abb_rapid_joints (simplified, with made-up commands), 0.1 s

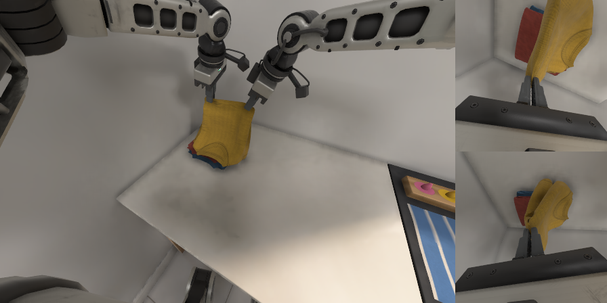R joints 116 15 -114 78 -64 52 -23, 556 21 214, 30 38 -88, -95 23 -22, 4. L joints 118 18 -120 70 104 -77 -56, 588 150 213, 27 17 -95, -95 23 -23, 5. Torso joints 302. Base. Camera 121 14 438, 70 12 -70, 17 -99 0
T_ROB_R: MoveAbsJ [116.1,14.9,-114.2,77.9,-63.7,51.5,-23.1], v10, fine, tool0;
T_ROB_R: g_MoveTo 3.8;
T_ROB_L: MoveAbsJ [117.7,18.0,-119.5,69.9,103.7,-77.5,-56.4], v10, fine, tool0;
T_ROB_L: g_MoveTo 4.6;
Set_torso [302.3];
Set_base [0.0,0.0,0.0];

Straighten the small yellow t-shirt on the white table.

T_ROB_R: MoveAbsJ [117.4,16.6,-113.2,78.7,-63.5,53.3,-25.9], v100, fine, tool0;
T_ROB_R: g_MoveTo 0.0;
T_ROB_L: MoveAbsJ [119.4,17.9,-118.6,71.3,104.0,-78.4,-52.9], v150, fine, tool0;
T_ROB_L: g_MoveTo 0.0;
Set_base [0.2,0.0,0.0];
